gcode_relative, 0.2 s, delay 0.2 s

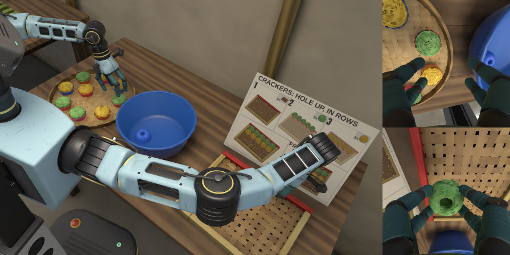R 329 -651 128, 4 22 -98, -97 25 2, 37, tips 19 -26 131, 19 26 131, -19 26 131, -19 -27 131. L 473 24 128, -4 -23 -97, -23 -94 23, 64, tips 19 40 131, 19 -40 131, -19 -40 131, -19 40 131. Base. Camera -223 -549 908, 62 22 -75, 40 -91 6

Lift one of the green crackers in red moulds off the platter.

T1 G91 G1 X-1.6 Y-11.8 Z-15.9 A-3.0 B0.6 C-0.5 S21.5
T2 G91 G1 X11.9 Y5.8 Z-18.4 A3.3 B-0.6 C-0.2 S64.3
